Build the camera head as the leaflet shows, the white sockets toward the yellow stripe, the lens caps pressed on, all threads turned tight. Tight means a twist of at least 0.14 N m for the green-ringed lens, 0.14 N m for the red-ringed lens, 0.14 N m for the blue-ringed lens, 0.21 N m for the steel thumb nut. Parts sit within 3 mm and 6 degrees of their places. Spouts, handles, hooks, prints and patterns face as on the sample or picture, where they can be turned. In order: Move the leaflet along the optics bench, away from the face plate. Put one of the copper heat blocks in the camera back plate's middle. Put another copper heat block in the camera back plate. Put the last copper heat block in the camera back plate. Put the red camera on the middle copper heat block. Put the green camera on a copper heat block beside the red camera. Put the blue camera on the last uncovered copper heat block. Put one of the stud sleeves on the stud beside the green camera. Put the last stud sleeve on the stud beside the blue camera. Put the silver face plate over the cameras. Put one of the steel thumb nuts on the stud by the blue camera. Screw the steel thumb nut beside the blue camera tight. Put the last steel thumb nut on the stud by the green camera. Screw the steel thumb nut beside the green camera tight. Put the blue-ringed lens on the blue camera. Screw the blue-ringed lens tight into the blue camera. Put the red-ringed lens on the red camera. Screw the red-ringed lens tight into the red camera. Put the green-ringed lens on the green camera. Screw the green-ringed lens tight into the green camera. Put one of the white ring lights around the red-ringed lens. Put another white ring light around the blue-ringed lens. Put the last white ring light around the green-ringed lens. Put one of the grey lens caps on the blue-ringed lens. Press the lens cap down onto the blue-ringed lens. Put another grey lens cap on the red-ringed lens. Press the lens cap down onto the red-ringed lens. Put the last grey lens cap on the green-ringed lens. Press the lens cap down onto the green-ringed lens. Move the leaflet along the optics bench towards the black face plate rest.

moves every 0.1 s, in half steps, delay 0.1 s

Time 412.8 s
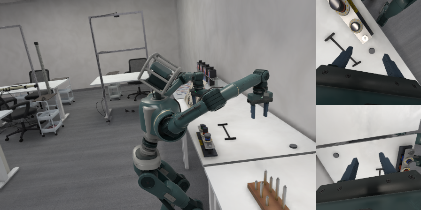C519 R619630524500600500402500480055e558586485 L553642615500600500432500574080e528604686

B500500555
B500500546
B500500536
B500500524
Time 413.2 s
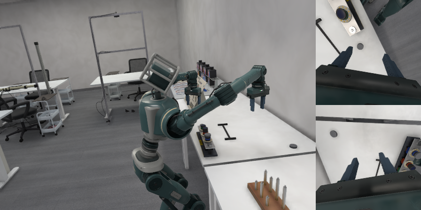C519 R625630545500600500406500466055e568586495 L546642625500600500422500563080e514604691

B500500512
hold
hold
hold
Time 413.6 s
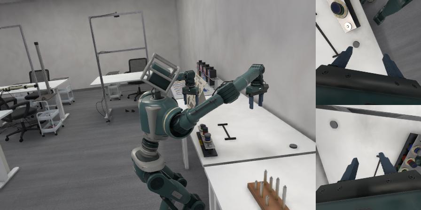C519 R626630552500600500408500462055e572586499 L544642628500600500419500559080e508604692

hold
R504502499
R521512494497492496500
R543526489495484493500e519522507
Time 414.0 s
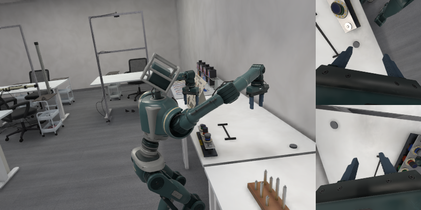C519 R627630551501600500408501461055e572587499 L544642628500600500419500559080e508604692

R562546483494480491500e528536508
R572562482494476489500
R574570481492474489500e531542513
R572572482490474489500e531548513
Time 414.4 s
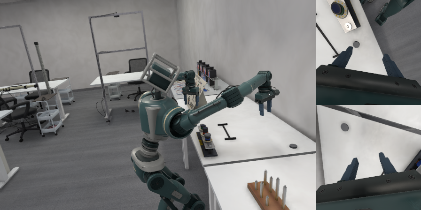C519 R642643548509600496418505444055e579595502 L544642628500600500419500559080e508604692

R572574480490474488500
R570574482490474488500
R570574482490474489500
R570574482488474490500
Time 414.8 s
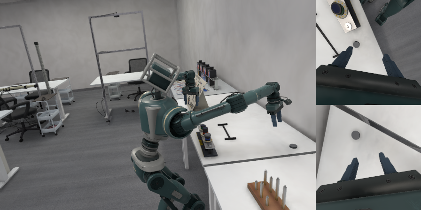C519 R656658544517598491429506430055e584603505 L544642628500600500419500559080e508604692

R568574484488474490500
R564574485488474490500
R559570486488476490500
R551560487488480492500
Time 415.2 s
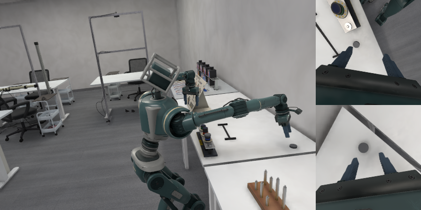C519 R670675540525596487445503417055e589613513 L544642628500600500419500559080e508604692

R533544492491486493500
R520528497495490495500
R510516498497494496500
R504510499
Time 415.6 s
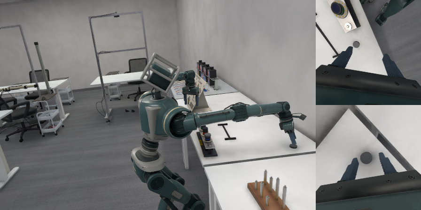C519 R677683539530594485454500411055e591621518 L544642628500600500419500559080e508604692

hold
hold
hold
R504516510
R507534515500498500500
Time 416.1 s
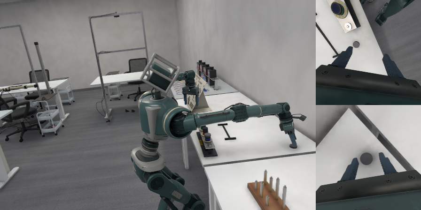C519 R677685539531594484454500411055e591623520 L544642628500600500419500559080e508604692

R504534513
R501524506
R500516502
R502510500
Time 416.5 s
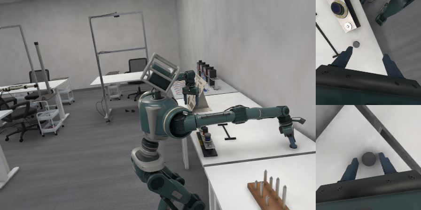C519 R678691541530594485455500411055e592626522 L544642628500600500419500559080e508604692

R500506500
hold
hold
R500498500500500500460
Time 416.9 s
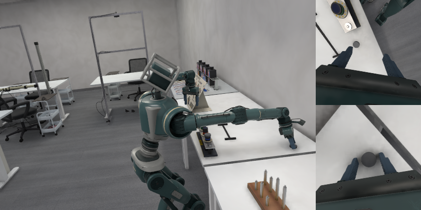C519 R678692541530594485455500411055e592627522 L544642628500600500419500559080e508604692

R500500500500500500460
R500500500500500500460
R500500500500500500460
R500500500500500500490
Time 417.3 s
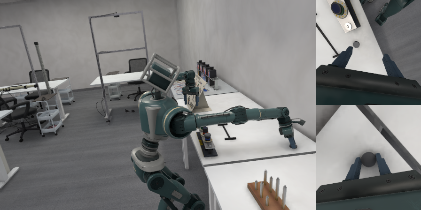C519 R678692541531594485455500411039e592627522 L544642628500600500419500559080e508604692

R500500500500500500490
R500500500500500500490
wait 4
R498474500496492503500
R492448501495480507500
R477432506492462513500
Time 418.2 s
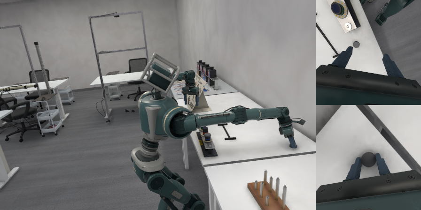C519 R678690541530594484457499410038e592626522 L544642628500600500419500559080e508604692

R459432511489446520500
R444436516490440522500
R432446519491438522500
R424456521493438519500e482454452
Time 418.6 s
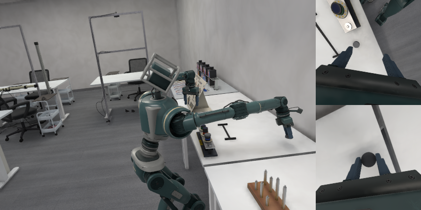C519 R670675543523596487493489401038e590616516 L544642628500600500419500559080e508604692

R420464521493438519500
R416470520495438519500
R415474522497438519500
R415476522497436519500
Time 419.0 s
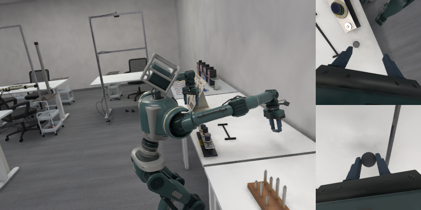C519 R652667548515599491542486410038e585608505 L544642628500600500419500559080e508604692

R413480525499436518500
R413482525501438518500
R413484523503438518500
R411488525505436515500
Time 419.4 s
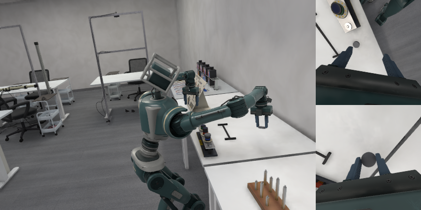C519 R631661553504600495584494446038e581605496 L544642628500600500419500559080e508604692

R411488525505436515500e488496480
R411490525507436515500e489494484
R411492525509438515500
R411494523511438514500
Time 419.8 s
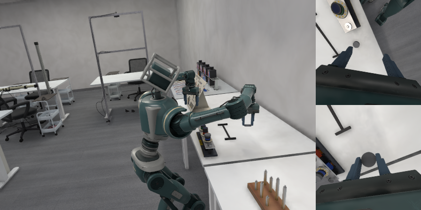C519 R611658558494600499600506492038e579605491 L544642628500600500419500559080e508604692

R411494525513436514500
R413496525514438512500
R413498525514438512500
R411498523516438511500e500502498
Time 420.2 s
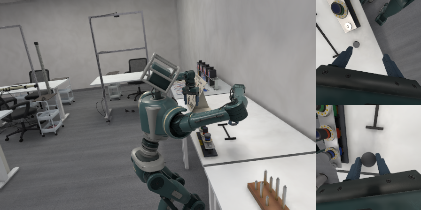C519 R594657563486599502593513535038e578606489 L544642628500600500419500559080e508604692

R411500523518438509500
R413500525520438509500
R415504524520440509500
R420506521520446509500
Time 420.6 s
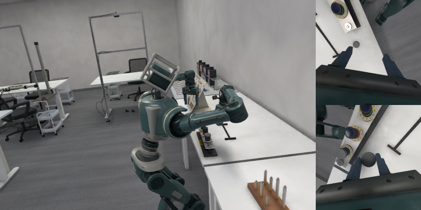C519 R574657568476597506565511576038e579608489 L544642628500600500419500559080e508604692

R430508518517452507500
R450508515513464504500
R469508509509478503500e503500508
R485508505507488503500
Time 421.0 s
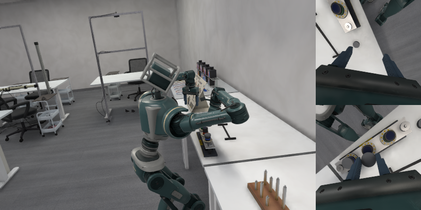C519 R558659572469595508531502595038e581610492 L544642628500600500419500559080e508604692

R494506501504494501500
R498504500
hold
hold
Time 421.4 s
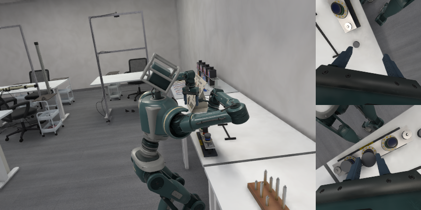C519 R556660572467594509527500596038e581610491 L544642628500600500419500559080e508604692

hold
R492508503498500500500
R485516505
R488516504
R496512501
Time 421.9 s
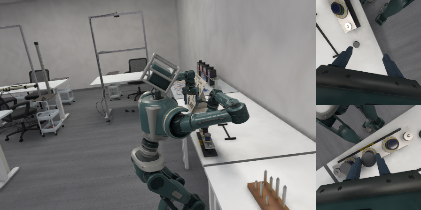C519 R555661573467594509527501596038e582610493 L544642628500600500419500559080e508604692

hold
R500502500
hold
hold
R500504500
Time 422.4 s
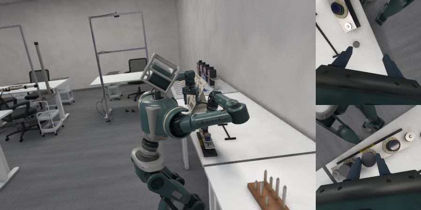C519 R554663573467594509527500596038e582611493 L544642628500600500419500559080e508604692

R500508500
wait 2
R502504500
hold
R500500500
hold
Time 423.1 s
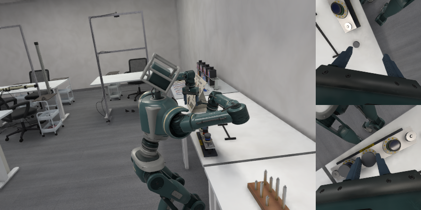C519 R554664573467594509527501596038e582611493 L544642628500600500419500559080e508604692

hold
hold
R500500500500500500511
hold
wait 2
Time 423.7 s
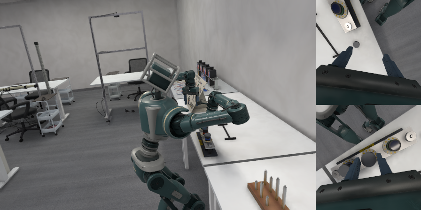C519 R554664573467594509527501596049e582611493 L544642628500600500419500559080e508604692

hold
R502498500496500490500
R502496500492500477500
R502494502491500469500
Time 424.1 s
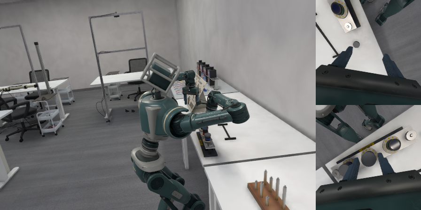C519 R555664573472596507527501596049e582610494 L544642628500600500419500559080e508604692

R502492500490500467500
R502492500493500471500
R502492500494500479500
R502496500496500487500
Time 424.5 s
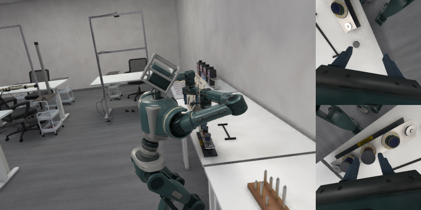C519 R555662573495600501527501596049e582603500 L544642628500600500419500559080e508604692

R500498500497500492500
hold
hold
R500500500500500500465
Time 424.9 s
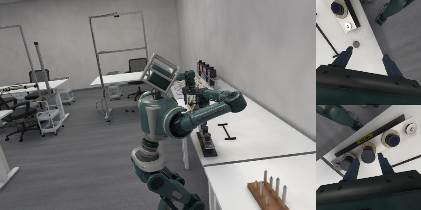C519 R555661573500600499527501596049e581600503 L544642628500600500419500559080e508604692

hold
hold
hold
hold
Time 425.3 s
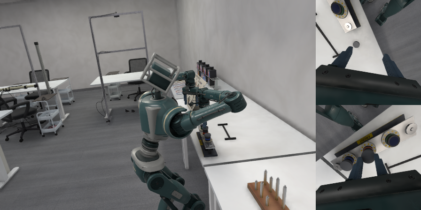C519 R555661573500600499527501596021e581600503 L544642628500600500419500559080e508604692

hold
hold
R500504500
R500510500
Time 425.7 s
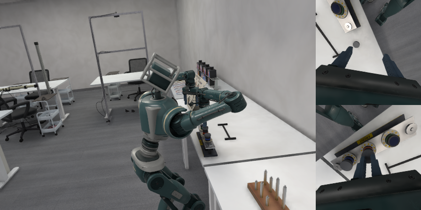C519 R555662573500600499527501596014e582600503 L544642628500600500419500559080e508604692

R500514500
R500514500
R500514500
R500518500
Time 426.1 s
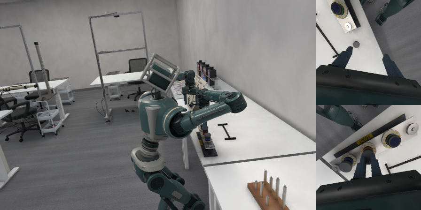C519 R555663573500600499527501596014e582600503 L543642628500600500419500559080e508604692

R500520500
Re500500502
R500520498
hold
